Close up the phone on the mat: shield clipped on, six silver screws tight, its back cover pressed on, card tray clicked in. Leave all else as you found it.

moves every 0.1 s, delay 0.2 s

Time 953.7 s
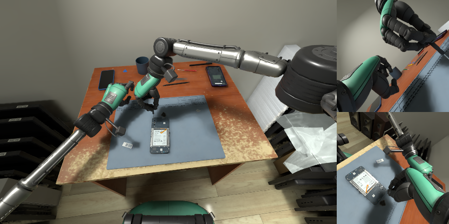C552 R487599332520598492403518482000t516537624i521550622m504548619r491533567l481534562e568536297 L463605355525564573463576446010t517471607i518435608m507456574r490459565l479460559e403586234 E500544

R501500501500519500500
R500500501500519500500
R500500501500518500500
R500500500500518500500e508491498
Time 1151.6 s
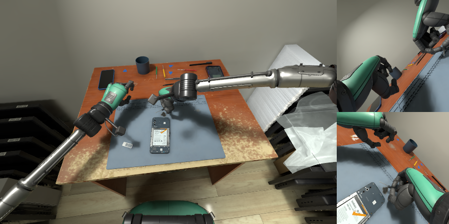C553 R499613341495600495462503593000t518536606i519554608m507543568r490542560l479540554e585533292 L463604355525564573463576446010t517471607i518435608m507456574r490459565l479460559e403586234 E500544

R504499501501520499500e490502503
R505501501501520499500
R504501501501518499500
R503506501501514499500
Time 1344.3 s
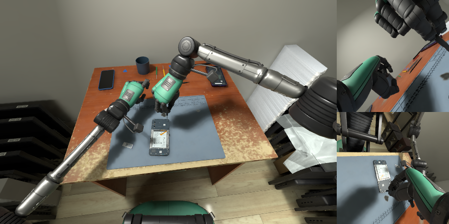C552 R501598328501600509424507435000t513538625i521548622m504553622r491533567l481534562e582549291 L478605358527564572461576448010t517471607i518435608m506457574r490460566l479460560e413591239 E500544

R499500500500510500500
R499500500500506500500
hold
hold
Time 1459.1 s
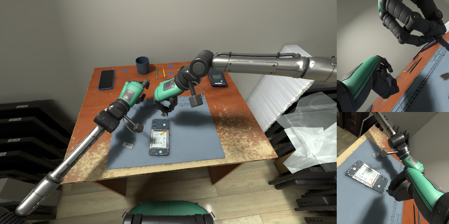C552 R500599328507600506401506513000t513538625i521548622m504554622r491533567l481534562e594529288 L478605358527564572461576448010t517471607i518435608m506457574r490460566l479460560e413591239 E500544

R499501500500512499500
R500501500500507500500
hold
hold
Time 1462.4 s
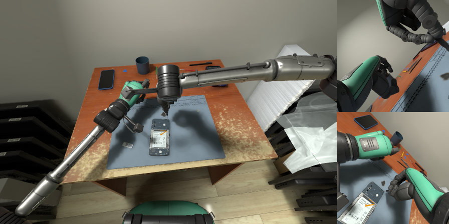C552 R499599330508599493494507600000t513538625i521548622m504554622r491533567l481534562e579529295 L478605358527564572461576448010t517471607i518435608m506457574r490460566l479460560e413591239 E500544

R501501501499519500500
R501501501499518499500
R500501500499515499500
R500501500500512500500
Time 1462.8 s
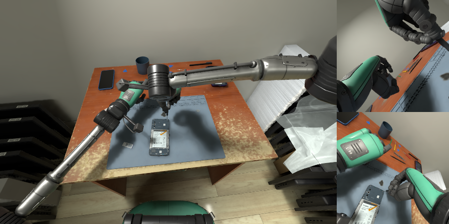C552 R500599331506599491519507598000t513538625i521548622m504554622r491533567l481534562e574530296 L478605358527564572461576448010t517471607i518435608m506457574r490460566l479460560e413591239 E500544

R500501500500507500500
hold
hold
hold
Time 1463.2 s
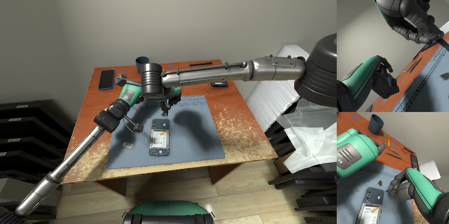C552 R499599331505599491530507595000t513538625i521548622m504554622r491533567l481534562e572531297 L478605358527564572461576448010t517471607i518435608m506457574r490460566l479460560e413591239 E500544

R501501499499504500500
R501501499499509500500
R501501500499514500500
R501501501499516499500
R501501500499518499500e487502502
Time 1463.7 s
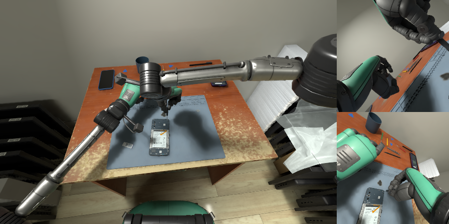C552 R499599331504599490538507592000t513538625i521548622m504554622r491533567l481534562e570532297 L478605358527564572461576448010t517471607i518435608m506457574r490460566l479460560e413591239 E500544

R501501500499518500500
R501501500500518500500
R501502500500518500500
R500502500499519500500
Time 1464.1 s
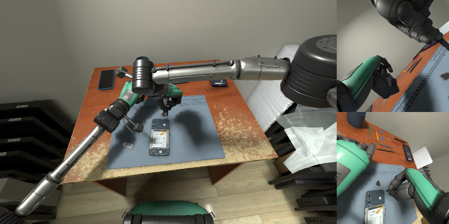C552 R500599331501599490562507578000t513538625i521548622m504554622r491533567l481534562e565533298 L478605358527564572461576448010t517471607i518435608m506457574r490460566l479460560e413591239 E500544

R501501500499519500500
R501501500499518499500e487498501
R501501500499518499500e487491501
R501501500499518500500e487489501
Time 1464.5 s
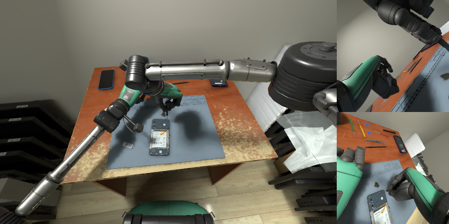C552 R500599331499599489578507562000t513538625i521548622m504554622r491533567l481534562e561535298 L478605358527564572461576448010t517471607i518435608m506457574r490460566l479460560e413591239 E500544

R501501500499518500500e489492501
R501501500499516500500
R501501500499512500500
R500501500500507500500
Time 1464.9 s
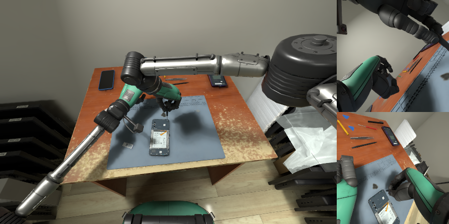C552 R501599332496599489592507539000t513538625i521548622m504553622r491533567l481534562e556532299 L478605358527564572461576448010t517471607i518435608m506457574r490460566l479460560e413592239 E500544

hold
R500501499
hold
hold
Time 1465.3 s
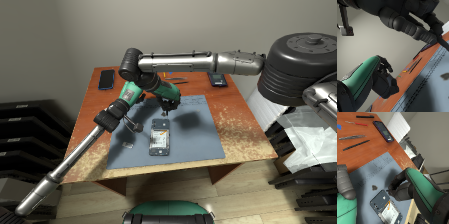C553 R500599332496599490594507533000t513538625i521548622m504554622r491533567l481534562e555532298 L478604358527564572461576448010t517471607i518435608m506457574r490460566l479460560e413591239 E500544

R500500500499501500500
R501499500
R500498500499497500500
R500498500500491500500
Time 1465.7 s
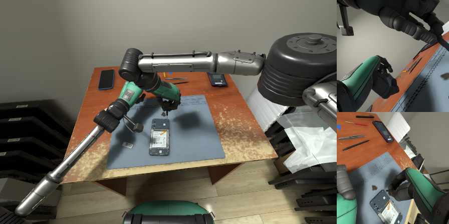C553 R501598332496599490595507532000t513538625i521548622m504554622r491533567l481534562e555532298 L478605358527564572461576448010t517471607i518435608m506457574r490460566l479460560e413591239 E500544

R499498500500480500500e508491500
R498498499500469501500
R497498498500457501500
R497500497501447501500e530484498
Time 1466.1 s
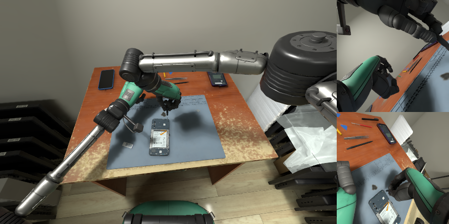C553 R500598332498599489587507549000t513538625i521548622m504554623r491533567l481534562e558529298 L478604358527564572461576448010t517471607i518435608m506457574r490460566l479460560e413591239 E500544

R497499497501442500500
R498499496501441500500
R499499496500441501500e542489490
R500499496500441501500e543489487
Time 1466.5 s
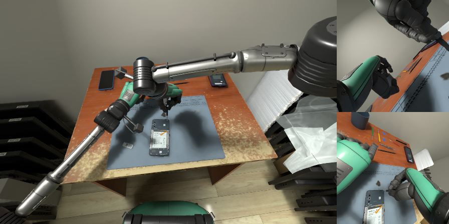C552 R499598330507599491522508597000t513538625i521548622m504554623r491533567l481534562e572524297 L478605359527564572461576448010t517471607i518435608m506457574r490460566l479460560e413591239 E500544

R500499496500441501500e539491486
R501500496501442501500e534494486
R502500497501447501500e525492488
R502499498500453501500e516489491
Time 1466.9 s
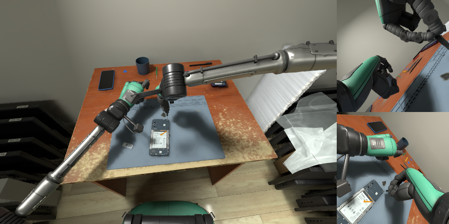C552 R499598329511599497453508588000t513538625i521548622m504554623r491533567l481534562e587521292 L478605359527564572461576448010t517471607i518435608m506457574r490460566l479460560e413591239 E500544

R502498499500457501500
R502499499500460501500
R502499500499461501500
R502500500499459501500e504535500
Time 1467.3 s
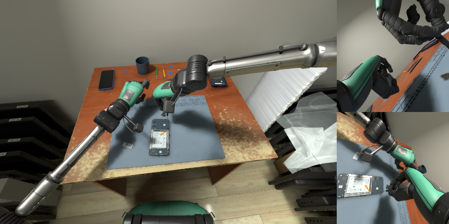C552 R500598328510599505409507541000t513538625i521548622m504554623r491533567l481534562e591518289 L478605358527564572461576448010t517471607i518435608m506457574r490460566l479460560e413591239 E500544

R503501500500454501500e499548501
R505501500500450501500
R504500500500446501500
R503499501501442500500
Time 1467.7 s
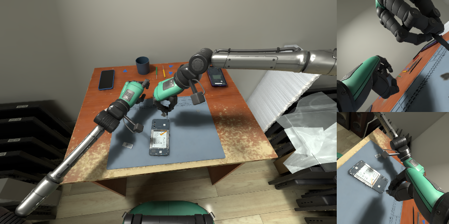C552 R501598328505600508402506483000t513538625i521548622m504554623r491533567l481534562e591533290 L478605358527564572461576448010t517471607i518435608m506457574r490460566l479460560e413591239 E500544

R502500502501440500500
R502500503501441500500e452500515
R502500502500449500500
R502500503501459500500
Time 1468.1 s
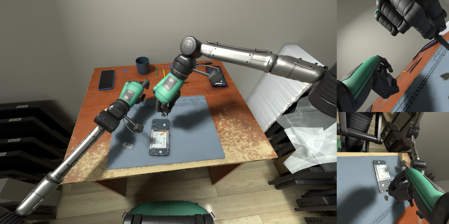C552 R502598329495599509451505413000t513538625i521548622m504554623r491533567l481534562e575538295 L478605359527564572461576448010t517471607i518435608m506457574r490460566l479460560e413591239 E500544

R501501502501476499500
R501501501501493499500
R501501500501504499500
R500501499500507499500
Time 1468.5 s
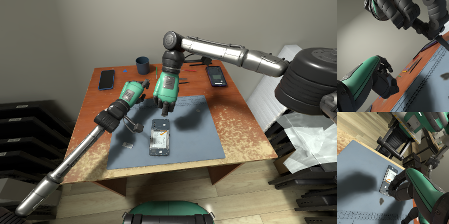C552 R502598329492599507487506401000t513538625i521548622m504554623r491533567l481534562e566537297 L478605358527564572461576448010t517471607i518435608m506457574r490460566l479460560e413591239 E500544

R500500500500505499500
hold
hold
hold
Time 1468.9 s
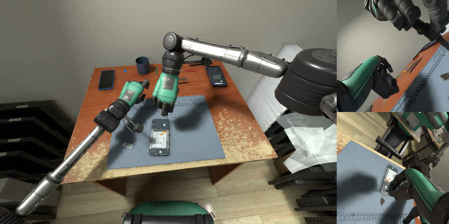C552 R502599329493599507480506402000t513538625i521548622m504554623r491533567l481534562e567537297 L478605358527564572461576448010t517471607i518435608m506457574r490460566l479460560e413591239 E500544

R500500499500502500500
R500500499500503500500
R500500500500503500500
hold
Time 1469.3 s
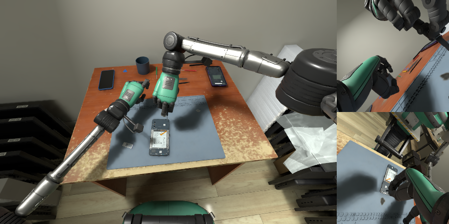C552 R503599329493599508478506403000t513538625i521548622m504554623r491533567l481534562e568538297 L478605358527564572461576448010t517471607i518435608m506457574r490460566l479460560e413591239 E500544

hold
hold
R500500499500502500500
R500500499500503500500
R500499499500503500500e503497500
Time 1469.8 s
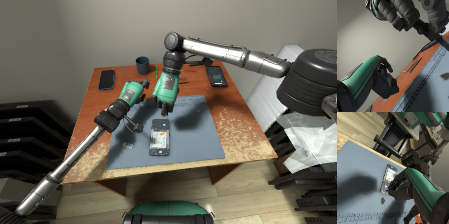C552 R502599329494599508475506403000t513538625i521548622m504554623r491533567l481534562e568538297 L478605358527564572461576448010t517471607i518435608m506457574r490460566l479460560e413591239 E500544

R500499500e501496500
hold
hold
hold
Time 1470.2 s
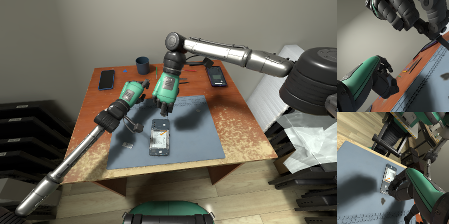C552 R502598329494599508473506404000t513538625i521548622m504554623r491533567l481534562e569537297 L478605358527564572461576448010t517471607i518435608m506457574r490460566l479460560e413591239 E500544

R500500500500502500500
R500500500500504500500
hold
hold
hold
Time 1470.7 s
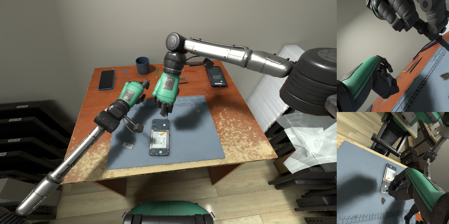C552 R503599329494599508470506405000t513538625i521548622m504554623r491533567l481534562e570537297 L478605359527564572461576448010t517471607i518435608m506457574r490460566l479460560e413591239 E500544

R499499499500502500500
R499499499500503500500
R500499500500503500500
R500500500
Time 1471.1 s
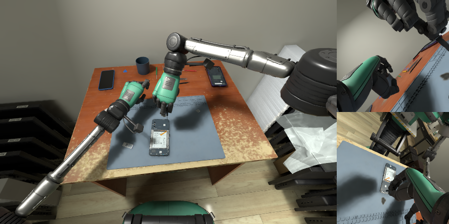C552 R502599329494599508468506406000t513538625i521548622m504554623r491533567l481534562e570537296 L478605359527564572461576448010t517471607i518435608m506457574r490460566l479460560e413591239 E500544

hold
hold
hold
R500499499500502500500
R500499499500503500500
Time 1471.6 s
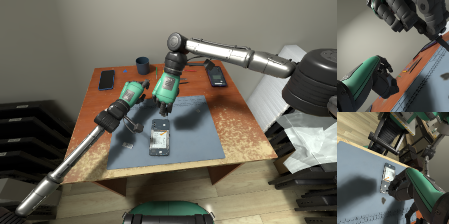C552 R502599329494600508466506406000t513538625i521548622m504554623r491533567l481534562e570537296 L478605359527564572461576448010t517471607i518435608m506457574r490460566l479460560e413591239 E500544

R501500500500503500500
hold
R500500500
hold
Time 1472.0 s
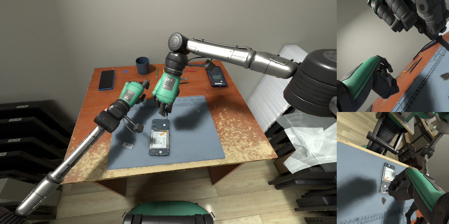C552 R502599329495600508463506407000t513538625i521548622m504554623r491533567l481534562e571537296 L478605359527564572461576448010t517471607i518435608m506457574r490460566l479460560e413591239 E500544

hold
hold
R500500500
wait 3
R501501500
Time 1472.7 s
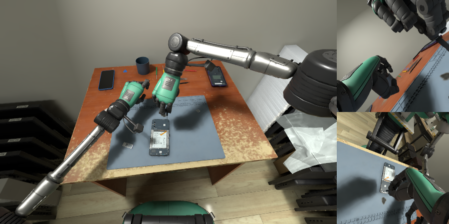C552 R502599329495600508463506407000t513538625i521548622m504554623r491533567l481534562e571537296 L478605359527564572461576448010t517471607i518435608m506457574r490460566l479460560e413591239 E500544

hold
hold
R500501499500504500500
R500501499500508500500
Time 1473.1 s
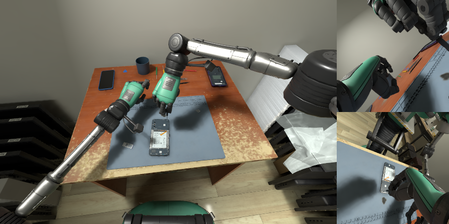C552 R502599329495599508463506407000t513538625i521548622m504554622r491533567l481534562e571538296 L478605359527564572461576448010t517471607i518435608m506457574r490460566l479460560e413591239 E500544

R500500499500511500500
R500500499500513500500
R500501499500515500500
R499501499500516500500e513498497
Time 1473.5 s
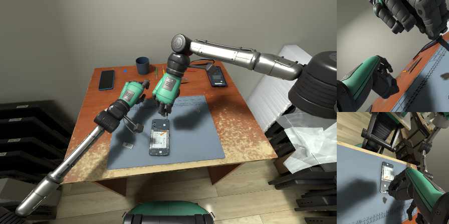C552 R502599329496599509451506413000t513538625i521548622m504554622r491533567l481534562e575538295 L478605359527564572461576448010t517471607i518435608m506457574r490460566l479460560e413591239 E500544

R499500499500516500500
R499500499500515500500
R499500499500513500500
R499500499499510500500
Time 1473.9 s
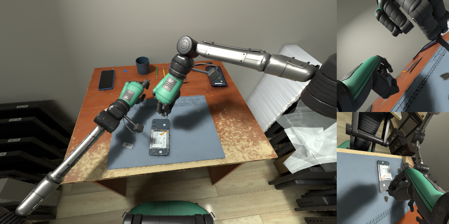C552 R502599329498599510431506428000t513538625i521548622m504554622r491533567l481534562e580537294 L478605359527564572461576448010t517471607i518435608m506457574r490460566l479460560e413591239 E500544

R500500500499506500500
R500501500
hold
hold
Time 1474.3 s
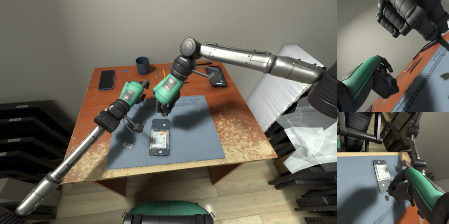C552 R502599328499600509426506433000t513538625i521548622m504554622r491533567l481534562e582537293 L478605359527564572461576448010t517471607i518435608m506457574r490460566l479460560e413591239 E500544

hold
hold
hold
hold
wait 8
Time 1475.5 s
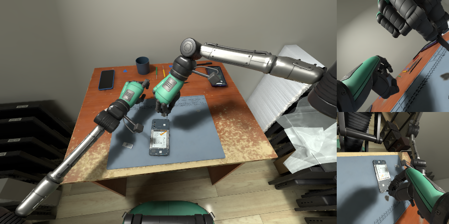C552 R502599328499600510426506433000t513538625i521548622m504554622r491533567l481534562e582538293 L478605359527564572461576448010t517471607i518435608m506457574r490460566l479460560e413591239 E500544

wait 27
R500499500500501500500
R500498500
R500497501501498500500
R500497501501492500500
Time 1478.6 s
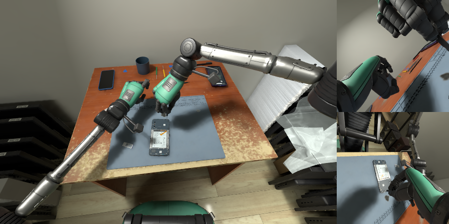C552 R502599328499600509426506433000t513538625i521548622m504554623r491533567l481534562e583537293 L478605359527564572461576448010t517471607i518435608m506457574r490460566l479460560e413591239 E500544

R500498501500484500500
R501499500500477500500e481498507
R501499501500468500500
R501499502500462500500
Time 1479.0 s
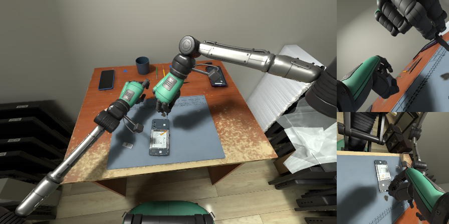C552 R502598329498600510436506423000t513538625i521548622m504554623r491533567l481534562e578537294 L478605358527564572461576448010t517471607i518435608m506457574r490460566l479460560e413591239 E500544

R501500502500464500500
R501500501500472500500
hold
R500501500500497500500e496496501
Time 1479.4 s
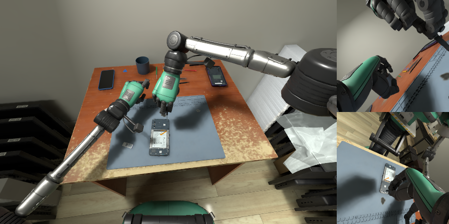C552 R502598329493599508479506402000t513538625i521548622m504554623r491533567l481534562e567537297 L478605358527564572461576448010t517471607i518435608m506457574r490460566l479460560e413591239 E500544

R500501500501504499500
R499501499500506500500
R500501499500505500500
hold
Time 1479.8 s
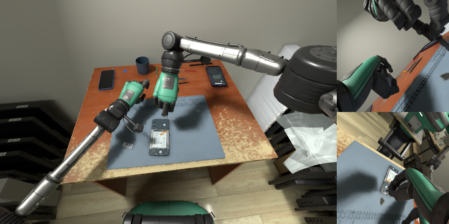C552 R502598329493599508482506402000t513538625i521548622m504554623r491533567l481534562e567536297 L478605358527564572461576448010t517471607i518435608m506457574r490460566l479460560e413591239 E500544

hold
R500499500
hold
hold
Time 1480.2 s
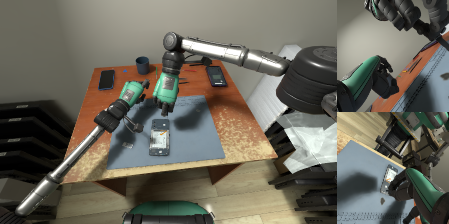C552 R502599329493599508480506402000t513538625i521548622m504554623r491533567l481534562e567537297 L478605358527564572461576448010t517471607i518435608m506457574r490460566l479460560e413591239 E500544

R500500499500502500500
R500500499500504500500
hold
hold
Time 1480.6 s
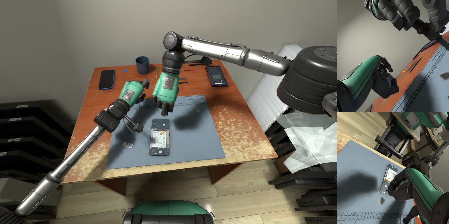C552 R503599329493599508477506403000t513538625i521548622m504554623r491533567l481534562e568537297 L478605358527564572461576448010t517471607i518435608m506457574r490460566l479460560e413591239 E500544

R500499500500502500500
R500499500500504500500
hold
hold
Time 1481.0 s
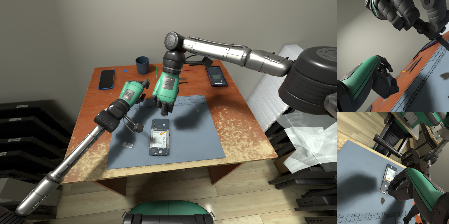C552 R502598329494599508473506404000t513538625i521548622m504554623r491533567l481534562e569537297 L478605358527564572461576448010t517471607i518435608m506457574r490460566l479460560e413591239 E500544

R500500500500502500500
R500500500500504500500
hold
hold
